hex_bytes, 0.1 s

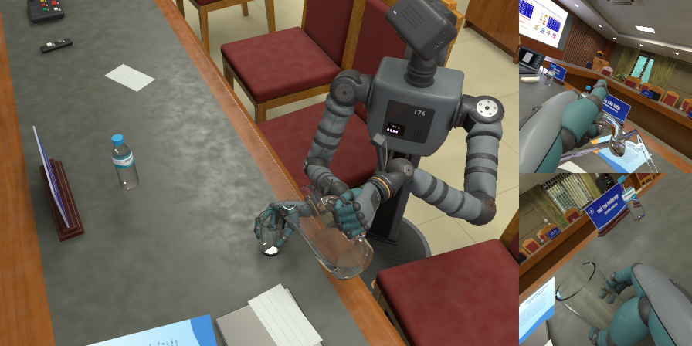R 11 1045 790, -50 34 -80, -85 0 53, 42, tips 14 13 124, 23 69 126, 5 70 126, -10 42 56, -22 42 51. L 124 838 687, -93 34 -12, 1 36 93, 0, tips 54 -100 78, 22 -39 61, 5 -42 54, -12 -45 57, -29 -46 68. Camera 1101, -1 72 70, 100 1 0

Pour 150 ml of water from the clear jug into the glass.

800800800800800800B6D800800800800800800800800800800800800800800800800800800800800800FFF800800800800800800800800800800800800800800800
